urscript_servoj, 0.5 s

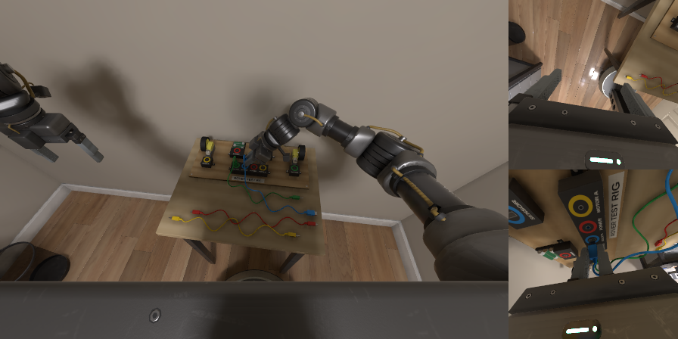R joints 65 14 -68 79 -67 -11 58, 567 26 868, 6 57 -82, -99 11 0, 16. L joints -28 130 19 115 -61 24 138, 429 466 1056, 0 0 -100, 0 -100 0, 110. Torso joints 736. Base. Head 0 54. Camera 123 0 1422, 59 0 -81, 0 -100 0
servoj([1.1342, 0.2471, -1.1874, 1.3786, -1.1753, -0.1839, 1.0160]) # right
rq_move(218) # right
servoj([-0.4954, 2.2619, 0.3311, 2.0096, -1.0599, 0.4227, 2.4106]) # left
rq_move(0) # left
set_torso([0.736])
set_base([0.000, 0.000, 0.0000])
set_head([-0.0004, 0.9437])

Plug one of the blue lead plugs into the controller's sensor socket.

servoj([1.1163, 0.2428, -1.1943, 1.3661, -1.1549, -0.1960, 1.0030]) # right
rq_move(255) # right
servoj([-0.4975, 2.2625, 0.3311, 2.0069, -1.0591, 0.4233, 2.4091]) # left
set_base([0.000, 0.000, -0.0003])
